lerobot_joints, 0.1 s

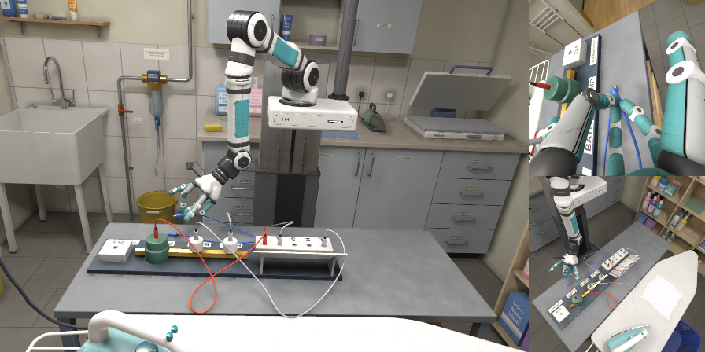R joints 39 57 126 -156 52 3, 404 -385 73, 33 -68 -65, -26 60 -76, 6, tips 0 -9 144, 98 -32 140, 9 8 146, -9 8 146, -99 -32 140. Torso joints 892. Base. Camera 1527 -186 706, -91 5 -40, 3 100 6
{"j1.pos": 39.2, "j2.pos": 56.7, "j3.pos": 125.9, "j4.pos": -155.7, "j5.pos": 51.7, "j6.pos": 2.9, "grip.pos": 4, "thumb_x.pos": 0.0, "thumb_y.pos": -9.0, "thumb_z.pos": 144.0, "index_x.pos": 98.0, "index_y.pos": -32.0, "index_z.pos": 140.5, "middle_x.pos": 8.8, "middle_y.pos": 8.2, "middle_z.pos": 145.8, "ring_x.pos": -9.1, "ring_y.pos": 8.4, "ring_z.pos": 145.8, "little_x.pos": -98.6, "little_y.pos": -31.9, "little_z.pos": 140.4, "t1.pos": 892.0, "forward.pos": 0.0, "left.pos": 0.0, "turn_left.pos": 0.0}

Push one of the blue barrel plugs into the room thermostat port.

{"j1.pos": 40.9, "j2.pos": 54.9, "j3.pos": 122.8, "j4.pos": -154.3, "j5.pos": 48.6, "j6.pos": 4.4, "grip.pos": 0, "thumb_x.pos": 0.0, "thumb_y.pos": -8.0, "thumb_z.pos": 144.0, "index_x.pos": 98.2, "index_y.pos": -32.0, "index_z.pos": 140.2, "middle_x.pos": 5.2, "middle_y.pos": 7.6, "middle_z.pos": 144.2, "ring_x.pos": -5.0, "ring_y.pos": 6.4, "ring_z.pos": 143.7, "little_x.pos": -98.1, "little_y.pos": -31.7, "little_z.pos": 140.8, "t1.pos": 892.0, "forward.pos": -0.1, "left.pos": -0.1, "turn_left.pos": 0.0}
